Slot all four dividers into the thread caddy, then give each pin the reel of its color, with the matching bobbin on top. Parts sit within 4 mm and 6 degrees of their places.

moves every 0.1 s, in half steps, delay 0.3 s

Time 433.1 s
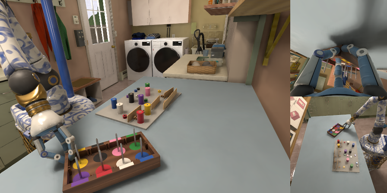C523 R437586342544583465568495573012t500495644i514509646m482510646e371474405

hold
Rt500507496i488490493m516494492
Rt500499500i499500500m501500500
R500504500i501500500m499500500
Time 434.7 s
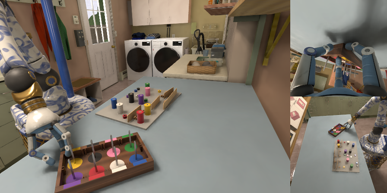C523 R434583343544582464569494572040t500476646i525514646m474515646e369473407

R554476551512512499500e550490554
R564488560515516501500e535496535
R570492567516520500500
R576494574518522500500
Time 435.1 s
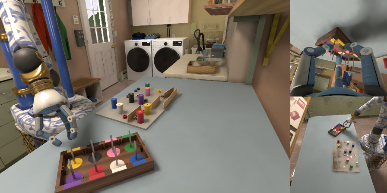C523 R441572350541584465573492567035t500475646i522513646m478513646e377469423

R579494578521524501500
R580496575521528501500
R578498574519528502500
R578498574519530502500e566508535
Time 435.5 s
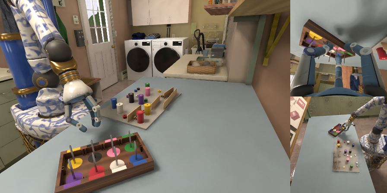C523 R454570363536588469582486556035t500475646i522512646m478513646e384468428

R577498572519532503500e573514544
R577498572519532503500e573518544
R574500568519532503500e573524546
R575500570517532504500e577530553
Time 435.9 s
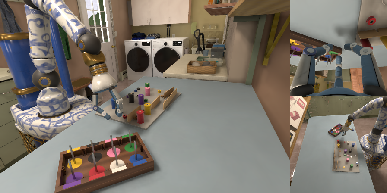C523 R473570382527593477593481531035t500475646i522512646m478513646e396469434

R577500570516532504500
R576500568516530506500
R577500570516532506500
R579500571516532506500e570554541
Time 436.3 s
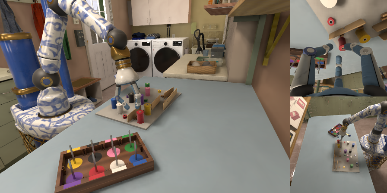C523 R488570398518597484598483506035t500475646i522512646m478513646e413474445

R579500569514530505500
R579502569512528505500
R579504571510528508500
R578508567510526506500e565574515
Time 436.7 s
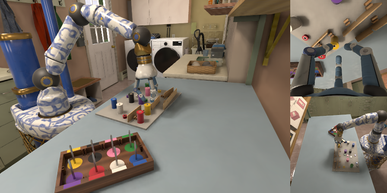C523 R505570414509599492598489481035t500475646i522512646m478513646e428484455

R578514565510522506500
R563520555507516504500
R542528535504510501500
R523522517502506500500
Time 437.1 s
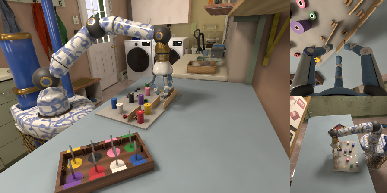C523 R521571431502600497592497461035t500475646i522512646m478513646e442499460

R510510506
hold
hold
hold
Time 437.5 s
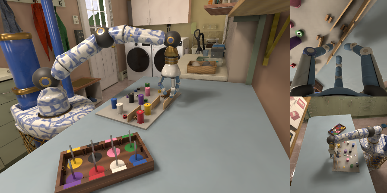C523 R528576439499600500589501455035t500475646i522512646m478513646e451510459

hold
hold
R500498498
hold
R500498498
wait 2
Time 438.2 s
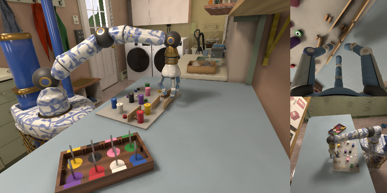C523 R529576438499600500589500455035t500475646i522512646m478513646e451510459

R505510505500500498500t500502500i498499500m501499500
R509522510t500505500i496498500m503498500e506520517
R506528509500498498500e507522519
R503530503i497498500m503498500
R500518498i498499499
Rt500506498i493496497m507496497
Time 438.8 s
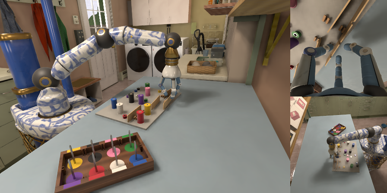C523 R530578439500600500589500455032t500477646i521512646m479512646e451512460

Rt500501500i499500500m501500500
Rt500504498i495498498m505497498
Rt500500501i501501502m499501502
R498500500t500503501i499499501m501499501
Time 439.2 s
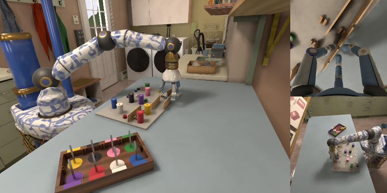C523 R530582440501600500590499456024t500481646i517509645m482510646e452514462

R497500503502500500500i499499502m501499502
R497500503t500504501i497498501m503498501
Rt500505500i496498500m504498500
Rt500505500i495497500m505497500
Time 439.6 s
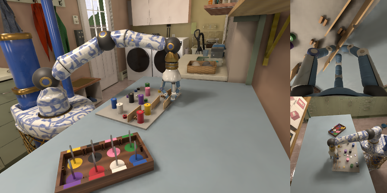C523 R530582440501600500590499456019t500483646i515509646m484509646e452514462

Rt500506500i495497500m505497500
Rt500505500i496497500m505497500
Rt500500499i495497500m505497500
Rt500499499i494496499m506496499
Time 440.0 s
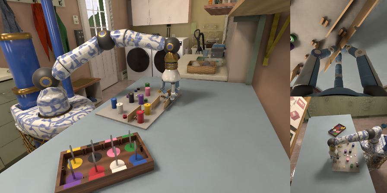C523 R530582440501600501590499456010t500489647i511507647m488507647e451514462

Rt500507497i493495496m507495496
Rt500518491i483489487m518489487
Rt500527484i473484476m527484476
Rt500528481i470482472m530482472
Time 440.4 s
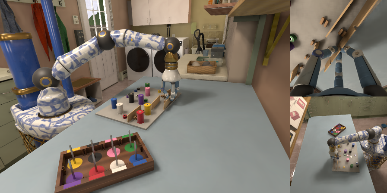C523 R530582440501600501590499456004t500489647i508505648m492505648e451514462

Rt500527482i471482473m529482473
R500494498
R500476498
R496452499
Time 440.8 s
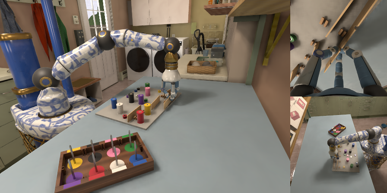C523 R530582440501600501590499456000t500492646i505505646m495505646e451514462

R479432499500502500500
R458422496500504500500
R431434488500504500500
R409452483500506502500
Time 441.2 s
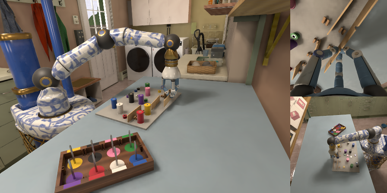C523 R529577440501600501590499456000t500492646i505505646m495505646e451512461

R394468481499508502500
R391480477499508502500e417432516
R390488473499510502500e418436503
R390492469499512502500
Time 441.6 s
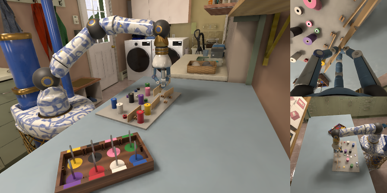C523 R515563437502600501588499453000t500492646i505505646m495505646e439498465

R393494468499512502500
R395496466500514502500
R393496460500516502500
R396494455499516502500
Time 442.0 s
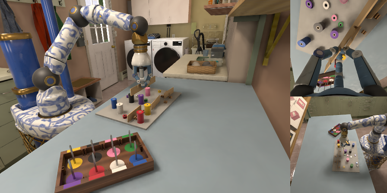C523 R492561431502600501584499446000t500492646i505505646m495505646e421484467

R401494450499518502500
R406496443499520502500e452488499
R410496434499522502500e473498509
R418494427499522502500e490500502
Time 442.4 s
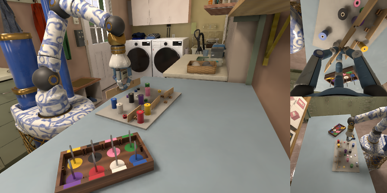C523 R470560422502600501578499437000t500492646i505505646m495505646e403475462

R430494416500524502500e502496483
R444494407500526502500e508490459
R460494396499528502500
R477494397499526502500
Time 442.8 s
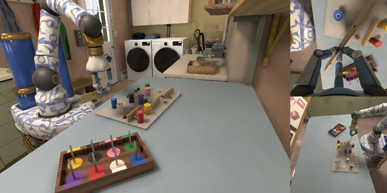C523 R453560410502600501569500427000t500492646i505505646m495505646e395473462

R493498411499518502500
R505496429499514502500
R511492437498512500500e413500348
R521490425497512497500e425520345
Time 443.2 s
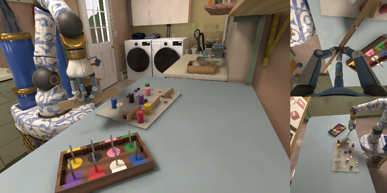C523 R443559387501600503552502414000t500492646i505505646m495505646e395470447

R534494411498512499500e469536357
R546496402498514500500
R552496401498512500500
R557500406498508499500
